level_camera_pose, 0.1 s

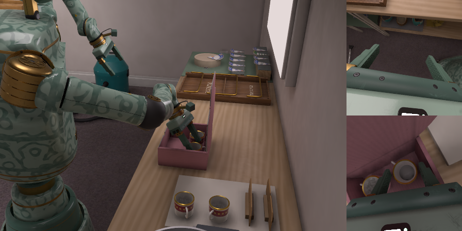R 78 655 1056, 52 82 -25, -43 0 -90, 65. L -254 499 1468, 50 85 15, -20 28 -94, 110. Base. Camera 726, 0 46 89, 100 0 0
R519664514552582475457500410065 L436625617550585515480528406110 B500500500

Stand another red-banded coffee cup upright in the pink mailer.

R518653512553582477460500408065
